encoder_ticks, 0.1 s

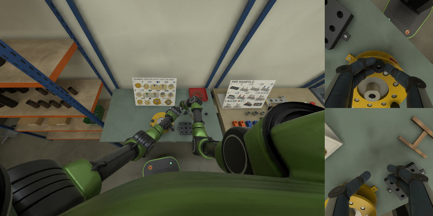R joints 17 8 76 38 -70 106, 537 -290 918, 0 0 -100, -66 -75 0, 34, tips 0 -26 145, 12 25 146, -12 25 147. L joints -48 29 42 -11 -109 -17, 410 -109 903, 0 -1 -100, -43 90 -1, 16, tips 0 19 144, 12 -15 146, -12 -15 145. Torso joints 839. Base. Head -11 60. Camera 100 -14 1827, 49 -9 -87, -19 -98 0
2236,2138,2916,2485,1254,3255,34,0,-26,145,12,25,146,-12,25,147,1507,2381,2527,1919,806,1851,16,0,19,144,12,-15,146,-12,-15,145,839,0,0,2048,1927,2732

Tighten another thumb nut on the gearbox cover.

2236,2138,2917,2485,1254,3254,34,0,-26,145,12,25,146,-12,25,147,1455,2316,2635,1695,903,1468,2,0,-14,125,12,10,134,-12,9,133,839,0,0,2048,1927,2732
